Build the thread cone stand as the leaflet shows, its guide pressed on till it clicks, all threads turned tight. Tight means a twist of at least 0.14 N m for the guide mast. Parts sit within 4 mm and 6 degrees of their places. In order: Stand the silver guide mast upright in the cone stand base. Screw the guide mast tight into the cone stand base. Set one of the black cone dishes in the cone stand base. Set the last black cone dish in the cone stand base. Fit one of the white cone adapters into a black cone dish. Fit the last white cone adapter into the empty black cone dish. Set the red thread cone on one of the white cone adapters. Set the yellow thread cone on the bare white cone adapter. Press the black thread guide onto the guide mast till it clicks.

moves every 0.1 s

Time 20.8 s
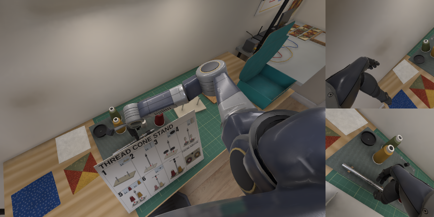C555 R463663327520594472445534576029t515525624i524569625m506569625r490540566l479539559e539576338 L371590291500600500539500408096t515512623i521394624m504394625r487393622l472396602e379585204 E477554

hold
hold
R502499500
hold
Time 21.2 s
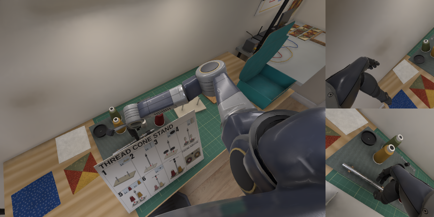C555 R463664326520594472445534576029t515525624i524569625m506569625r490540566l479539559e539576338 L371590291500600500539500408096t515512623i521394624m504394625r487393622l472396602e379585204 E477554

hold
R501503500
R500507500
R500513500
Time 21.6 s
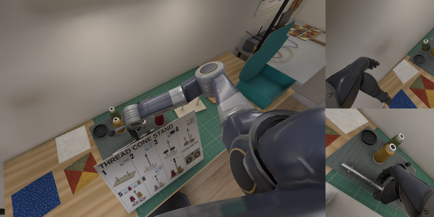C555 R463666327520594472445534576029t515525624i524569625m506569625r490540566l479539559e539577337 L371590291500600500539500408096t515512623i521394624m504394625r487393622l472396602e379585204 E477554

R501517501
R501518500
R501516500t500504500i500496500m500496500
R501511500t500505500i500495500m500495500
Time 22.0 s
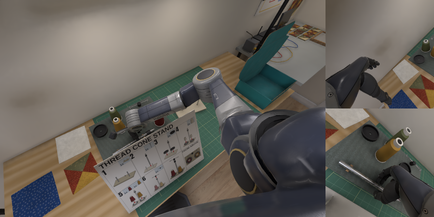C555 R463674327520594472445534576025t515527624i524567625m506567625r490540566l479539559e538582336 L371590291500600500539500408096t515512623i521394624m504394625r487393622l472396602e379585204 E477554

R501507499500501501500t500505500i500495500m500495500e498502499
Rt500505500i500495500m500495500
Rt500504500i500495500m500495500
Rt500504500i500495500m500495500
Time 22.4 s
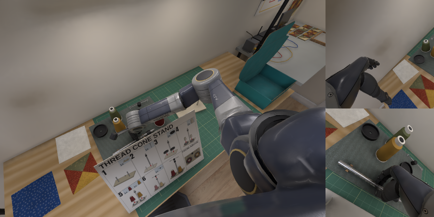C555 R463675327519594472446534577014t515532624i524561626m506561626r490540566l479539559e537582335 L371590291500600500539500408096t515512623i521394624m504394625r487393622l472396602e379585204 E477554

Rt500504500i500495500m500499500
Rt500504500i500499500
Rt500503499i499498499m500497499
Rt501509497i499495498m500493497r500500498l500500499
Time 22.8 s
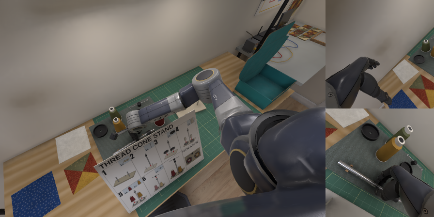C555 R463675327519594472446534577011t515534625i524560626m506561626r490540566l479539559e537582335 L371590291500600500539500408096t515512623i521394624m504394625r487393622l472396602e379585204 E477554

Rt501515495i498491497m500490496r500500497l501500497
Rt501516494i498490497
Rm499490496r500500497
Ri499491497r500500497l501500498
Rl500500498
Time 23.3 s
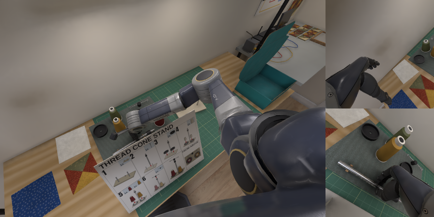C555 R463675327519594472445534577009t515535624i523559626m506559626r490540562l479539556e537582335 L371590291500600500539500408096t515512623i521394624m504394625r487393622l472396602e379585204 E477554

Rr500500497l500500498
Rl500500498
R502496499m500491496r500501497l500501498
R502492500
